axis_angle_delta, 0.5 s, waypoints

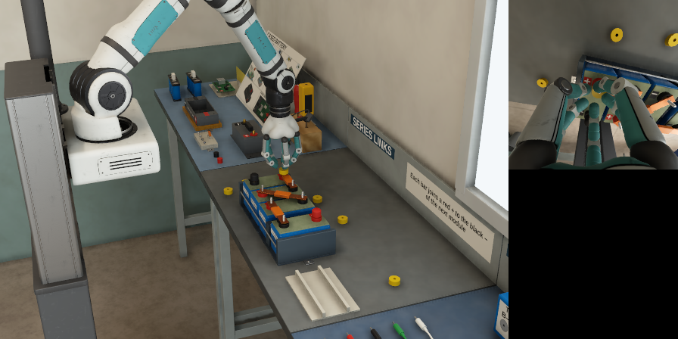R 553 159 985, 0 0 -100, -66 -75 0, 24, tips 0 -19 145, 18 -11 146, 16 13 146, -10 17 145, -19 -1 146. Base. Camera -42 -1555 1858, 26 86 -44, 95 -30 -3

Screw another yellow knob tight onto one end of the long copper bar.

position: -3.7 7.8 1.3; rotation: 0.00 0.01 1.00 53.3; gripper: 3.6; thumb: 0.0 -0.6 0.1; index: 0.7 0.2 0.0; middle: 0.0 0.7 0.0; ring: -0.5 0.5 0.1; little: -0.7 -0.6 0.1
base: 0.0 0.0 0.0
